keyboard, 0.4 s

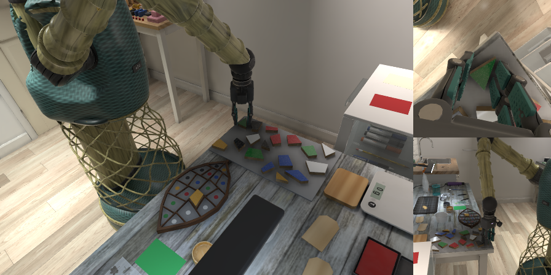R 75 630 828, 0 100 0, 99 0 -11, 37. Camera 668, -6 65 75, 100 10 0

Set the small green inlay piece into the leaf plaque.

> f4 x10
